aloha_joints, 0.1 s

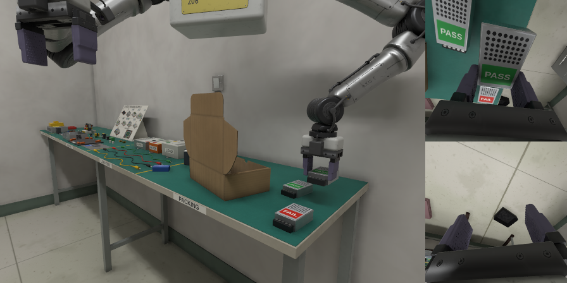R joints 43 25 -47 99 48 -110 49, 512 -146 366, 1 -1 -100, -3 100 -1, 90. L joints 4 63 -79 113 17 -53 45, 137 324 98, 0 0 -100, 50 87 0, 56. Torso joints 672. Base. Camera 838 205 292, -95 -26 -16, -27 96 0
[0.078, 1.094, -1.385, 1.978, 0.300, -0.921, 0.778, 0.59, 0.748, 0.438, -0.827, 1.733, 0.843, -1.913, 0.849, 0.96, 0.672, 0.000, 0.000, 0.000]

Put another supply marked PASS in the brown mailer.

[0.079, 1.108, -1.391, 2.101, 0.279, -1.024, 0.785, 0.47, 0.724, 0.571, -0.959, 1.886, 0.925, -1.815, 0.960, 0.96, 0.672, 0.000, 0.000, 0.000]
